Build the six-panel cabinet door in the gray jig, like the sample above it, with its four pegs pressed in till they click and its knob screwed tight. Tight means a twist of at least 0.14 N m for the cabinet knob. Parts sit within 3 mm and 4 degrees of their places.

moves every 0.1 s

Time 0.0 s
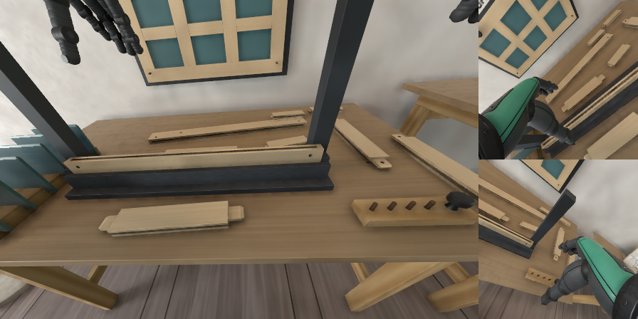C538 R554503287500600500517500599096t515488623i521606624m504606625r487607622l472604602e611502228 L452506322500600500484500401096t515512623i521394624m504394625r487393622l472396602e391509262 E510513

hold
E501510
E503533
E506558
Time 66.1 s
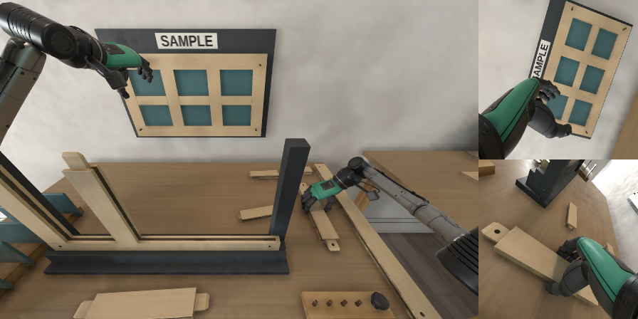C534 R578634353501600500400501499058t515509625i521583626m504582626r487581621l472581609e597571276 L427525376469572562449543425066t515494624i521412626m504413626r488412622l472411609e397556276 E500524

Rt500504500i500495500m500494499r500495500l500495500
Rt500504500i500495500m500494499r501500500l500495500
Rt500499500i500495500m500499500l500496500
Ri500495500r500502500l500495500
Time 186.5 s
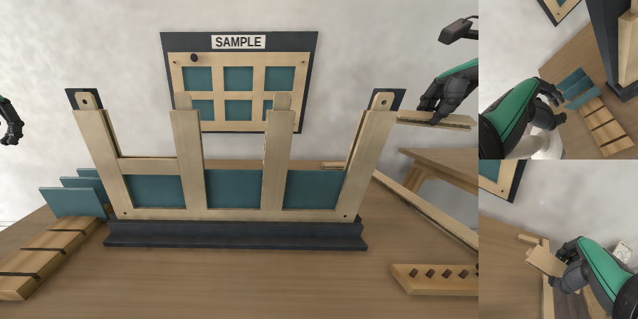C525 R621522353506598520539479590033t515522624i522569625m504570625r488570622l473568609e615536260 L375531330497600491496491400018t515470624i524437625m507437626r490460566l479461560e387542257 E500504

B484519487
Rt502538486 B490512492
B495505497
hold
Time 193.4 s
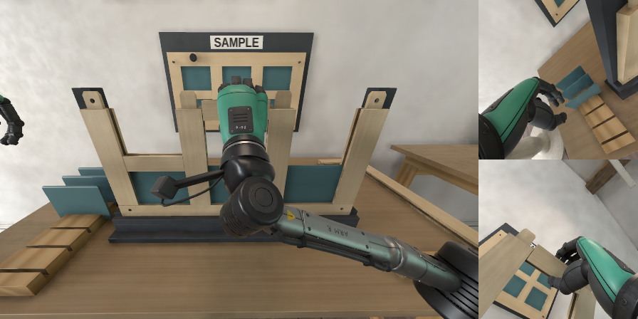C525 R498517337500513599493401513033t515521624i521569625m504570625r488570622l473568609e579566280 L375531330497600491496491401018t515470624i524437625m507437626r490460566l479461560e386542256 E500504

R500525500493500500500t497517496i499492498m500495499r500497499e502507497
R500530500492500500500t497513497i500493498m500496499r500497499e503508496
R501533500491500501500t498511498i500495499m500497499r500497499e502512494
R500532499491500501500t499509498i500496499e502512494
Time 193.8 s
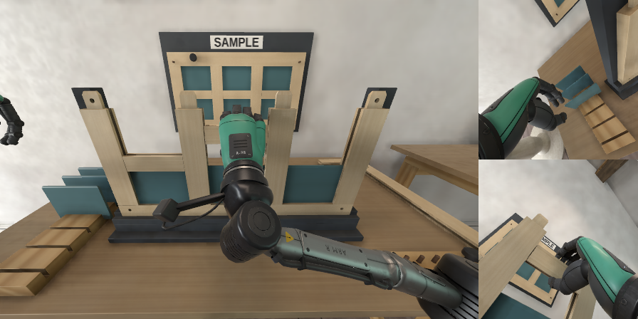C525 R498531337500525597494403525035t514521624i521571625m504570625r487570622l473568609e580571278 L375531330497600491496491401018t515470624i524437625m507437626r490460566l479461560e386542256 E500504

R500529499492500500500t499508499i500497500m500498500
R500526500494500499500t499506499r500499500
R500521501496500500500
R500517501498500500500t500505499i500495499r500498499
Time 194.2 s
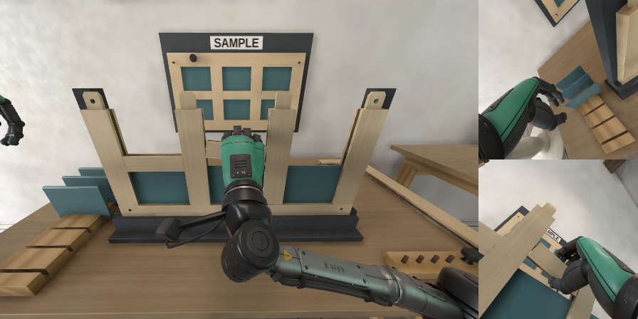C525 R498541336500531595494405531036t515521624i521573626m504571625r487570622l473568609e581575275 L375531330497600491496491401018t515470624i524437625m507437626r490460566l479461560e385542256 E500504

R499513500501500500500t499505499m501497499r500498499
R499510500503500500500t500505499i500495499r500499500
R500509500504500500500
R500509500505500500500
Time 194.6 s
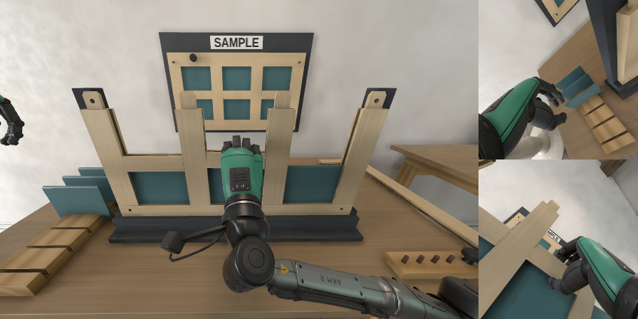C525 R498545336500527596494404527036t513519624i521571625m505571625r487570622l473568609e582578274 L375531330497600491496491401018t515470624i524437625m507437626r490460566l479461560e385542256 E500504

R500506500505500500500t502506500
R500504500
R500502500501500500500
Rt503506499
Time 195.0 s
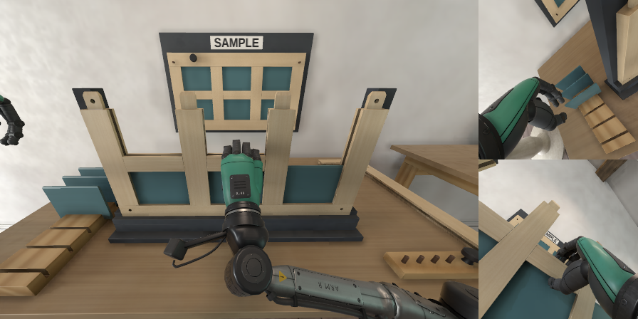C525 R498547336500523597493403523036t514519625i521571625m505571625r487570622l473568609e583579273 L375531330497600491496491401018t515470624i524437625m507437626r490460566l479461560e386542256 E500504

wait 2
Rt501503500i500499500m500499500
Rt499500500i500499500m500499500r500499500
Rt499499500i500501500m500501500r500501500l500501500
Rt500498500i500502500m500502500r500502500l500502500
Rt500498500i500503500m500503500r500503500l500503500
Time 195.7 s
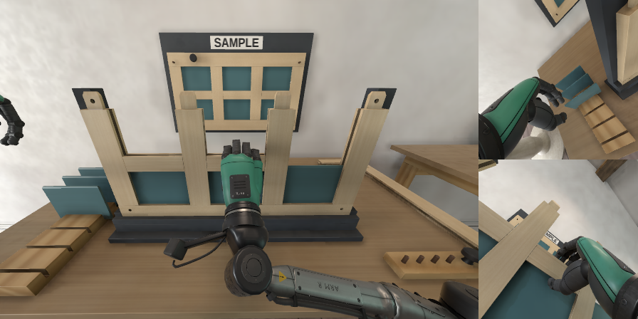C525 R498547336500523597493403523039t514518625i521573626m505572625r487571622l473569609e582579273 L375531330497600491496491401018t515470624i524437625m507437626r490460566l479461560e386542256 E500504

Rt500497500i500503500m500503500r500503500l500504500
Rt500494500i500506500m500507500r500509500l500511500
Rt501496500l500511500
Rt501498500m499504500r500505499l500508500
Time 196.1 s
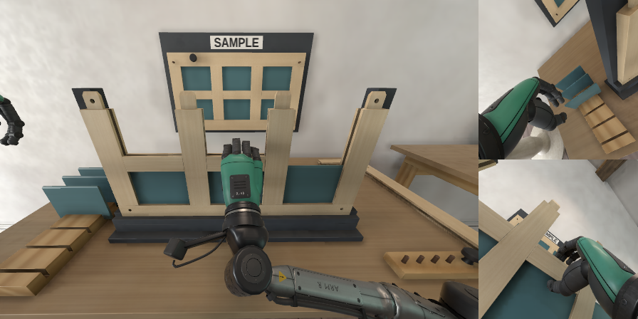C525 R498547336500523597493403523049t514514625i521577626m505577625r487578622l473577610e582579273 L375531330497600491496491401018t515470624i524437625m507437626r490460566l479461560e386542256 E500504

hold
R500499495t501501500e502497501 L505495497502500501500
R501499487 L513487491504499502500e492496489
R503493479t500496500i500505500m500505500r500504500l500505500 L522478485505499502500e489492482
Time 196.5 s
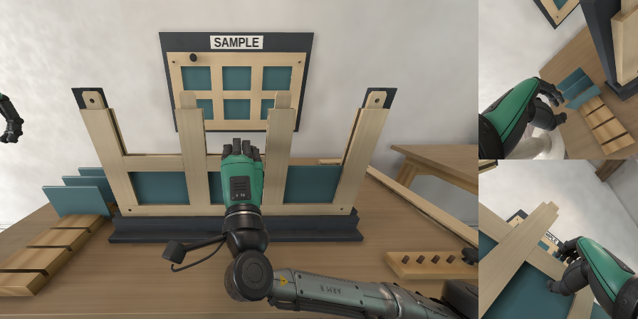C525 R498547334500523597494403523051t515514625i521579626m504580625r487580621l473582610e583578272 L378529328495600493497493400018t515470624i524437625m507437626r490460566l479461560e384541254 E500504

R506484475498499499500 L531471480506499501500e490488482
R511471479495498498500 L536469479505499500500e495484490
R515458485493497497500m500501500 L538468478503498499500e499482495
R517451489491496496500 L538469478502498499500e500480495
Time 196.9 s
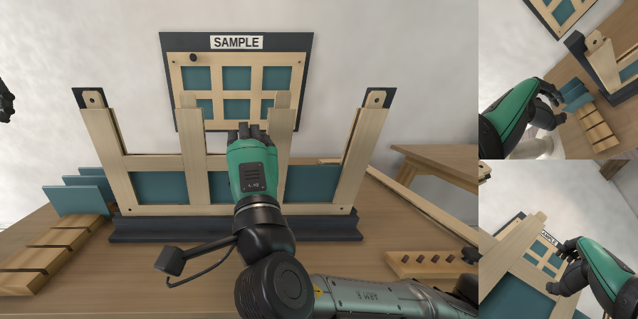C525 R501538326498528596491404528059t514510625i521584626m504584625r487584621l472587610e586574274 L390517321494600500499500400018t515470624i524437625m507437626r490460566l479461560e382535249 E500504

R518449490491496496500e507481503 L538469477502499499500e501477494
R520450489492497496500e505471509 L537470474502499498500e502476495
R523453489491497496500e508466510 L536472473501499498500e503476494
R529458488489497496500e512469504 L536473472501499498500e504473491
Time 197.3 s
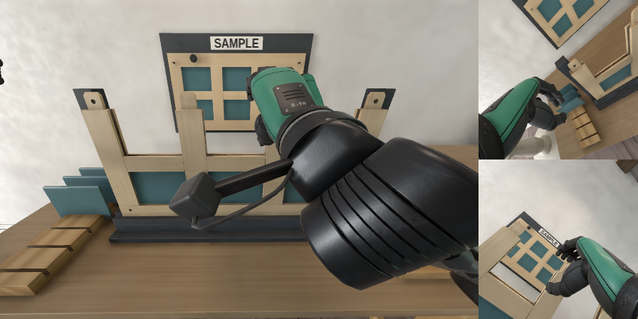C525 R511514321495542590483410541060t514509625i521584626m504584625r487584621l472587610e589561277 L409503310495600503501503400018t515470624i524437625m507437626r490460566l479461560e382525246 E500504

R537465486488497497500 L536472470e504469485
R544477484488497497500 L530477472501499499500e504474485
R549489485488498497500 L520484480e504482490
R550500487488499497500 L511492490500500499500e502491495
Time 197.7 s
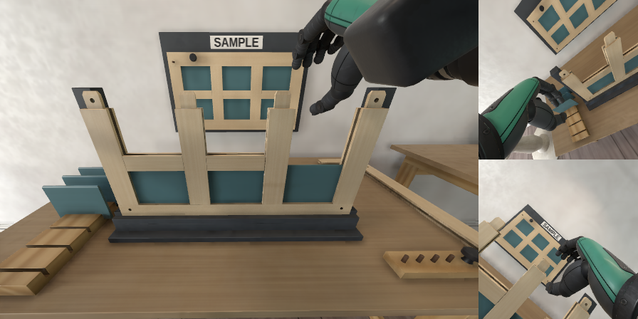C525 R529504314494558581477420555060t514509625i521584626m504584625r487584621l472587610e599553272 L421493298496600505503505400018t515470624i524437625m507437626r490460566l479461560e384514241 E500504

R548509488489500497500 L504497497e501496498
R548514488490500497500
R548519490490501498500
R547521493490501498500e519522468
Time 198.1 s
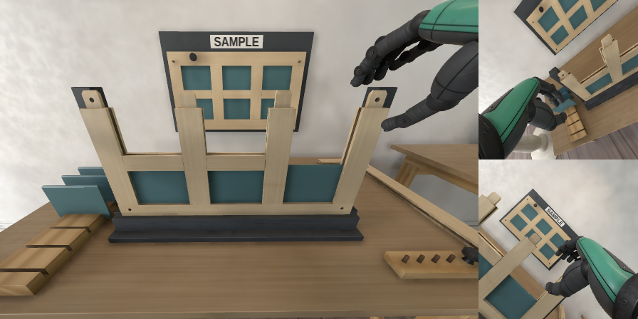C525 R551510309496570571474430567060t514509625i521584626m504584625r487584621l472587610e612559258 L423493297497600505503505400018t515470624i524437625m507437626r490460566l479461560e384513240 E500504

R546523496489501498500e512525472
R545526501489501498500e506526475
R544528506489500498500e502526479
R542530511489500498500e499524484
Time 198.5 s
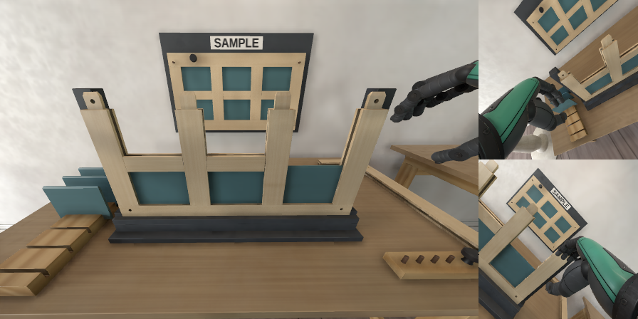C525 R571522308499580560472442577060t514509625i521584626m504584625r487584621l472587610e615572247 L423493298497600505503505400018t515470624i524437625m507437626r490460566l479461560e384513240 E500504

R540531516489501498500e498519487
R537531521489500498500
R534531524489500499500
R532531527489500499500
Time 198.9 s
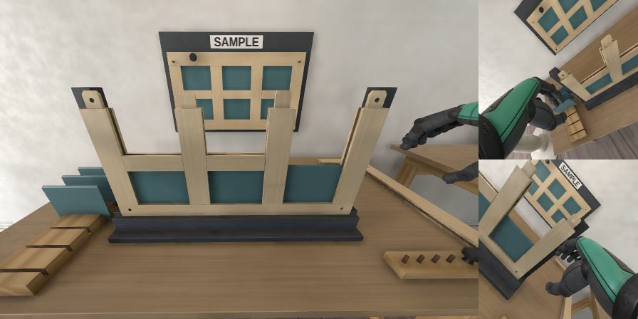C525 R587536316500589546471456585060t514509625i521584626m504584625r487584621l472587610e614578242 L423493297497600505503505400018t515470624i524437625m507437626r490460566l479461560e384513240 E500504

R530532530490500498500
R528532533491500498500
R525531536491499499500
R523530537491499499500
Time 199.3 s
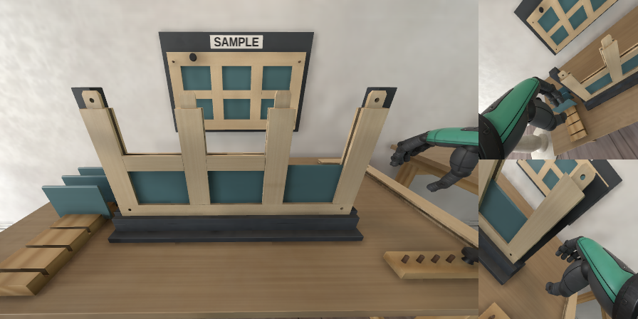C525 R600550330501595531469471591060t514509625i521584626m504584625r487584621l472587610e615577243 L423493297497600505503505400018t515470624i524437625m507437626r490460566l479461560e384513240 E500504

R522531538491500499500
R518526533493500499500
R512517523495500499500
R506509513498500499500
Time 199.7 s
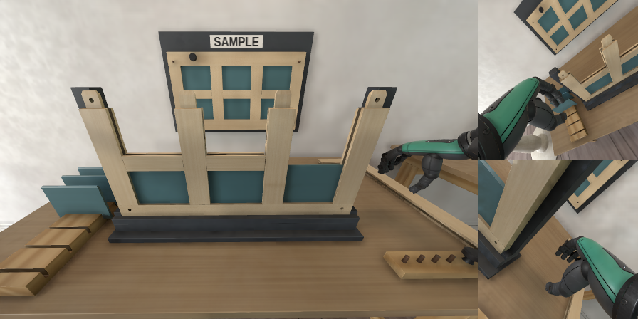C525 R608562343502598519468482593060t514509625i521584626m504584625r487584621l472587610e614573249 L423493297497600505503505400018t515470624i524437625m507437626r490460566l479461560e384513240 E500504

hold
R500500501
hold
hold
B501499500
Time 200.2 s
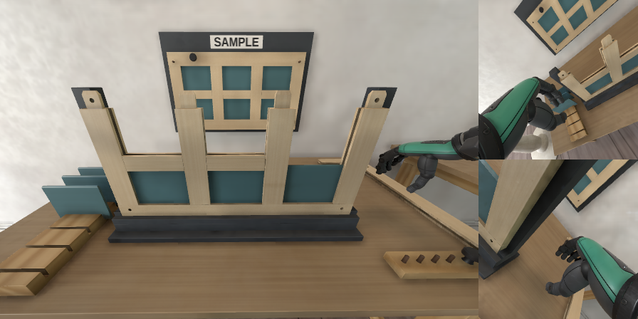C525 R608563344502598519468482593060t514509625i521584626m504584625r487584621l472587610e613573249 L423493297497600505503505400018t515470624i524437625m507437626r490460566l479461560e384513240 E500504

B504497500
B509494500
B514490500
B518486500
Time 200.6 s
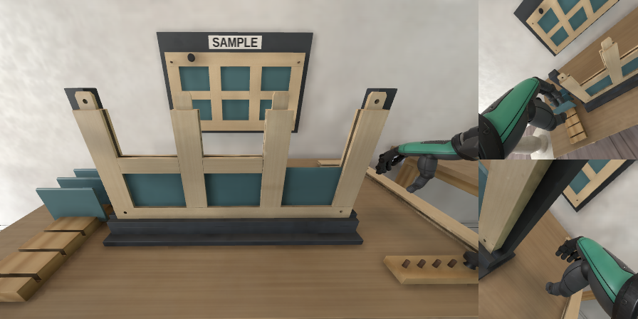C525 R608562344502598519468482593060t514509625i521584626m504584625r487584621l472587610e614573250 L423493297497600505503505400018t515470624i524437625m507437626r490460566l479461560e385513240 E500504

R501501501 B522484500
L501499500 B526481500
B529478500
B532476500
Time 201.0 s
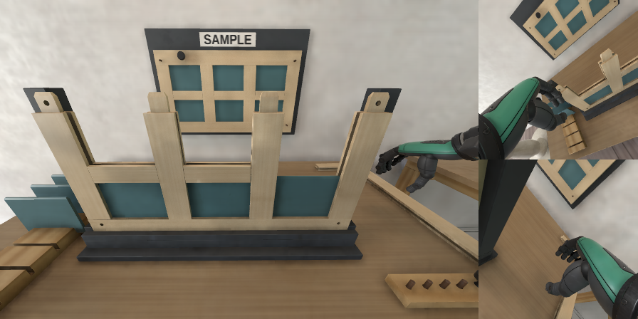C525 R608562344502598519468482593060t514509625i521584626m504584625r487584621l472587610e614573250 L422493297497600505503505400018t515470624i524437625m507437626r490460566l479461560e385513240 E500504

B535475500
B537473500
B538472500
B538472500
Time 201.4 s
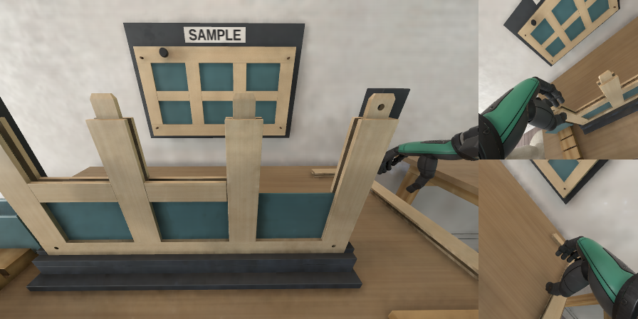C525 R608562344502598519468482593060t514509625i521584626m504584625r487584621l472587610e613573249 L422493297497600505503505400018t515470624i524437625m507437626r490460566l479461560e384513240 E500504

B538472500
B537472500
B536473500
B534475500
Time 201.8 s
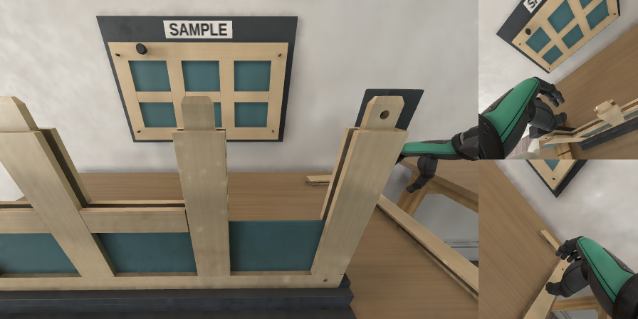C525 R608563344502598519468482593060t514509625i521584626m504584625r487584621l472587610e613573249 L423492297497600505503505400018t515470624i524437625m507437626r490460566l479461560e384513240 E500504

B532477500
B529479500
B526481500
B522484500
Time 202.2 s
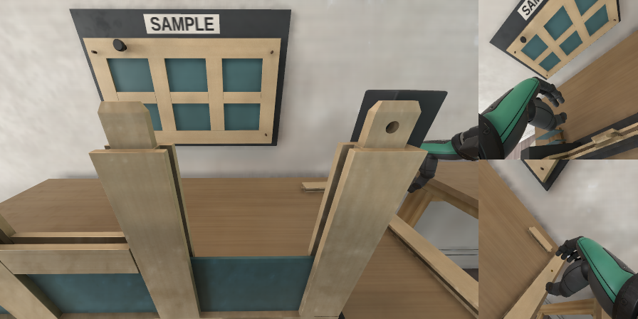C525 R608563344502598519468483593060t514509625i521584626m504584625r487584621l472587610e613572249 L423493297497600505503505400018t515470624i524437625m507437626r490460566l479461560e384513239 E500504

B517487500
B513490500
B509494500
hold
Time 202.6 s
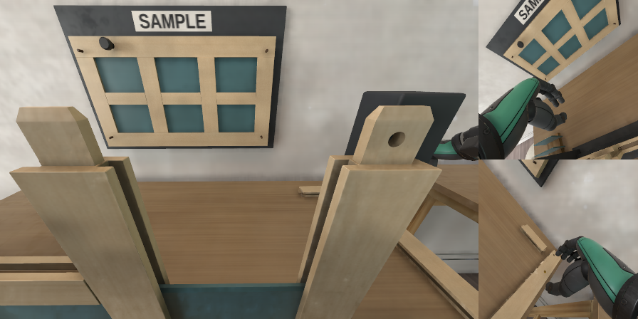C525 R608563344502598519468482593060t514509625i521584626m504584625r487584621l472587610e613572249 L423492297497600505503505400018t515470624i524437625m507437626r490460566l479461560e384513240 E500504

hold
hold
hold
hold
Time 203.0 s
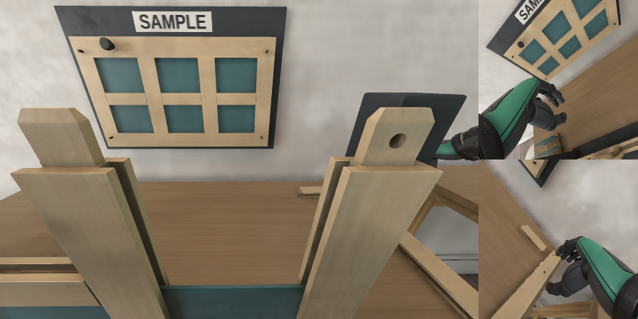C525 R608562344502598519468482593060t514509625i521584626m504584625r487584621l472587610e613573250 L422492297497600505503505400018t515470624i524437625m507437626r490460566l479461560e384513240 E500504

hold
hold
hold
R493503508498502500500
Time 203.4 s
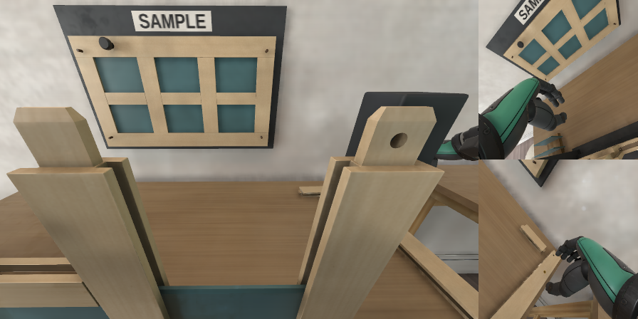C525 R608563344502598519468482593060t514509625i521584626m504584625r487584621l472587610e613573250 L422493297497600505503505400018t515470624i524437625m507437626r490460566l479461560e384513240 E500504

R486509517495504500500
R478513526493505500500
R473516532492507500500
R470518535491508500500
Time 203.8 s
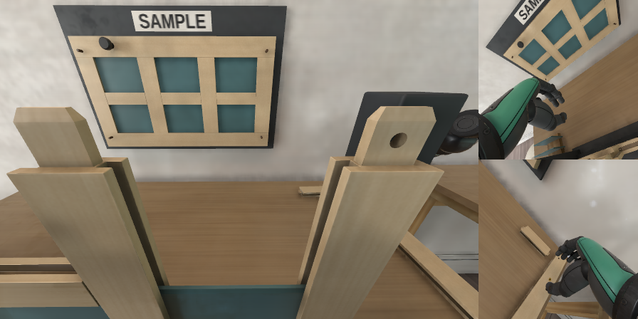C525 R600568354503600509476492597060t514509625i521584626m504584625r487584621l472587610e607570259 L423493297497600505503505400018t515470624i524437625m507437626r490460566l479461560e384513240 E500504

R470518535491508501500
R470518535492507501500
R470518535492507500500
R471519536491508500500
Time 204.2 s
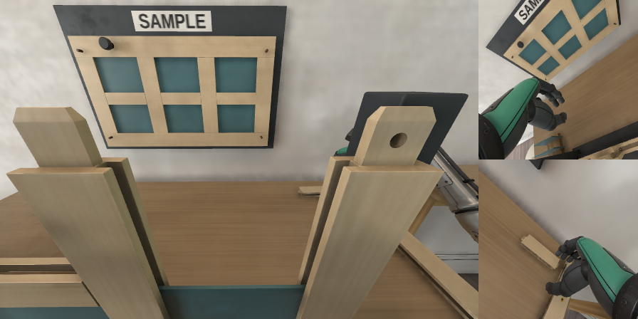C525 R587577369502600494487506599060t514509625i521584626m504584625r487584621l472587610e593564274 L423492297497600505503505400018t515470624i524437625m507437626r490460566l479461560e384513240 E500504

R472520534492508500500
R478523526494506499500
R486525517497504499500
R493521508499502500500
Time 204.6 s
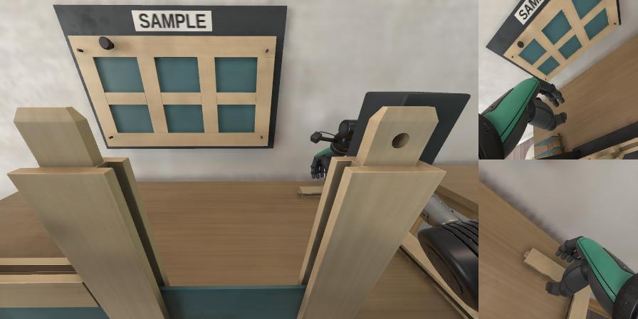C525 R578587380501599483496517598060t515509625i521584626m504584625r487584621l472587610e578555283 L422493297497600505503505400018t515470624i524437625m507437626r490460566l479461560e384513240 E500504

R498514503
R500507501
hold
hold
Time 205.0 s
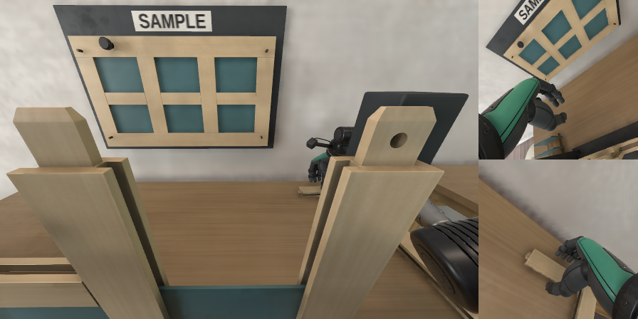C525 R577591381501599483496517598060t515509625i521584626m504584625r487584621l472587610e577555283 L422493297497600505503505400018t515470624i524437625m507437626r490460566l479461560e384513240 E500504

hold
R501507500
R502515500t500502500i500498500m500497500r500497500l500498500
R503519499t500505500i500495500m500495500r500495500l500496500
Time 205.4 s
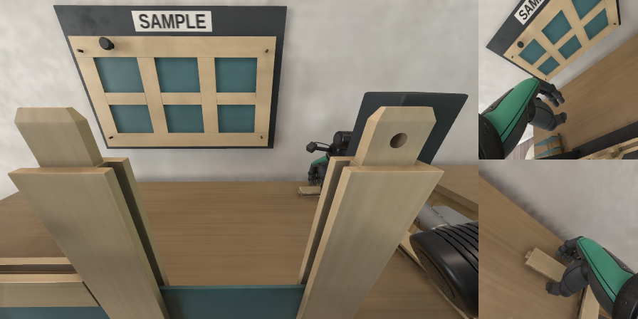C525 R578595381501599483496517598058t515510625i521583626m504583625r487583621l473586610e577557283 L423493297497600505503505400018t515470624i524437625m507437626r490460566l479461560e384513240 E500504

R502517499500500499500m500495500r500495500
R501509500t500504500i500495500m500495500r500495500l500497499
R500503500t500504500i500495500m500495500r500495500l500497500
Rt500504500i500495500m500495500r500495500l500496500
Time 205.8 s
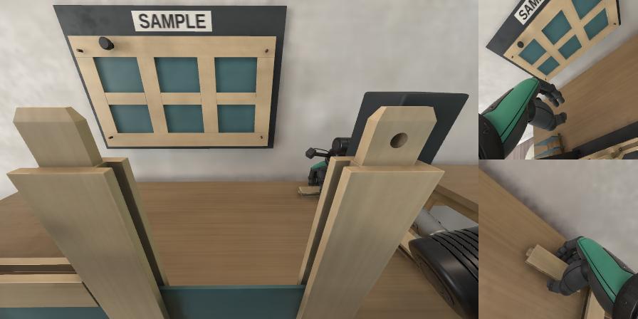C525 R578599381502599483496517598046t515516625i521576626m504576625r487576621l473581609e577559282 L422493297497600505503505400018t515470624i524437625m507437626r490460566l479461560e384513240 E500504

Rt500504500i500495500m500495500r500495500l500495500
Rt500504500i500494500m500495500r500495500
Rt500504500i500494500m500495500r500496500l500496500
Rt500501500i500494500m500495500r500496500l500495500
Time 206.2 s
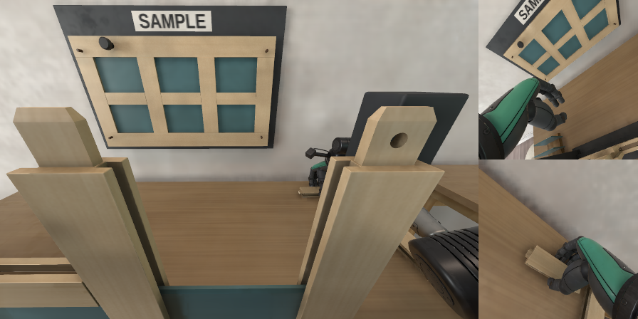C525 R578599381502599483496517599038t515518625i521571626m504571626r487571621l473575609e577559282 L423493297497600505503505400018t515470624i524437625m507437626r490460566l479461560e384513240 E500504

Rt501508498i500496499m500498499r500495500l500492500
R500498499t502524494i499490497m500496498
R500492499t504538487i499484494m500493497r501496499
R501485499t503539486i499481494m501491497r501494498
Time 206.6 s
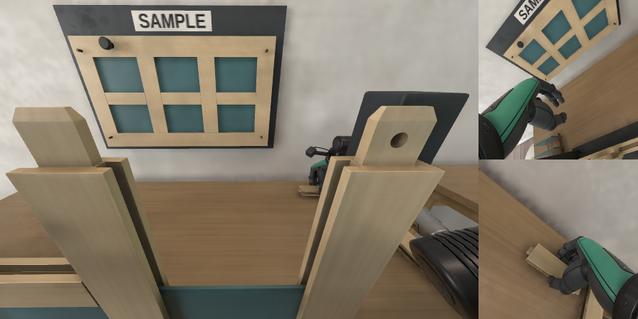C525 R578597380502599483496517598033t517522624i521570625m504570625r487570622l473568609e577559282 L422493297497600505503505400018t515470624i524437625m507437626r490460566l479461560e384513240 E500504

R505475496502501500500i500478493m501489496r501493498l500498500
R510468492504502501500
R519463486507503501500t501537486i499478493
R525459481509504501500
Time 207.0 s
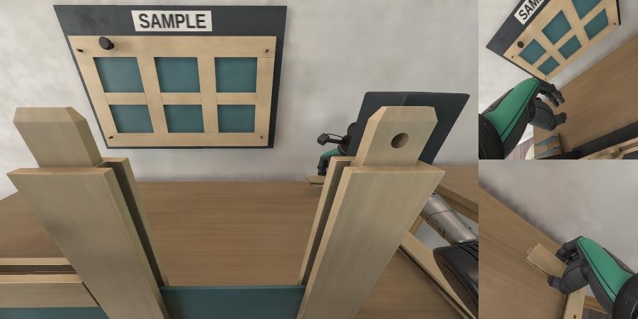C525 R584582376501600492500508600033t517522624i521570625m504570625r488569622l473567609e584561279 L422493297497600505503505400018t515470624i524437625m507437626r490460566l479461560e384513240 E500504

R528459477512503502500
R528459475514502502500
R527461474515501502500
R525462474516501502500e531510471
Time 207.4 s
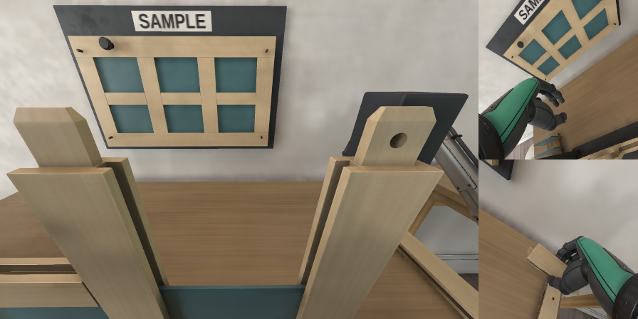C525 R596565367498599514503486599033t517522624i521570625m504570625r487569622l473567609e598567269 L422493297497600505503505400018t515470624i524437625m507437626r490460566l479461560e384513240 E500504

R524460476514501502500
R523457478511500502500t500537486m500489497
R522455481509501501500
R522454483508501501500
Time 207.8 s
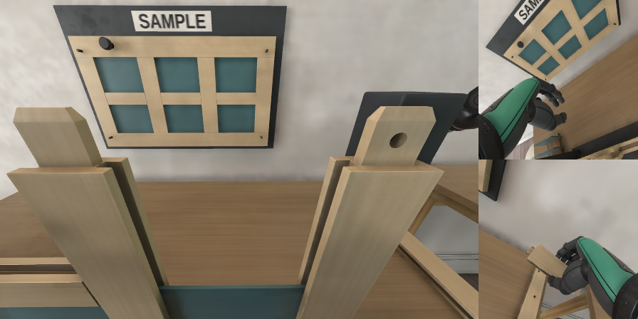C525 R605546358497595531505470595033t516522624i520570625m504570625r487569622l473567609e607567261 L422492297497600505503505400018t515470624i524437625m507437626r490460566l479461560e384513240 E500504

R522452484506501501500
R521452484505502501500
R521452484505502501500
R519454486504502500500
